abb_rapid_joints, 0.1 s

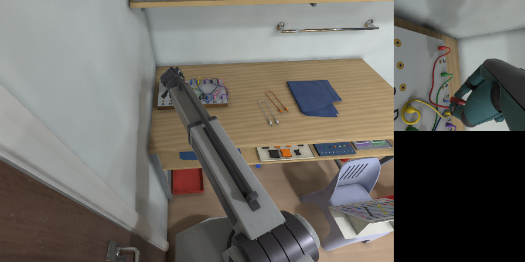R joints -20 89 173 -31 -44 -9, 822 184 964, 34 -51 -79, 87 50 5, 0, tips 16 40 122, 16 63 122, 7 33 75, -8 30 68, -17 31 61. Torso joints 635. Base. Head -5 53. Camera 28 166 1606, 60 -5 -80, -8 -100 0
MoveAbsJ [-19.6,89.3,172.7,-31.4,-44.3,-8.7], vmax, fine, tool0;
g_MoveTo 0.0;
Set_thumb [15.7,39.6,122.4];
Set_index [16.0,62.8,122.3];
Set_middle [6.8,33.0,74.8];
Set_ring [-8.0,29.5,68.4];
Set_little [-17.3,30.8,60.8];
Set_torso [634.6];
Set_base [0.0,0.0,0.0];
Set_head [-4.6,53.2];

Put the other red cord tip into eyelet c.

MoveAbsJ [-22.3,85.6,162.8,-38.7,-40.7,-5.9], vmax, fine, tool0;
Set_thumb [16.3,46.2,120.1];
Set_index [16.7,57.2,121.4];
Set_middle [6.6,33.0,74.7];
Set_ring [-8.2,29.5,67.4];
Set_little [-16.5,31.2,61.2];
Set_base [0.0,0.2,0.0];
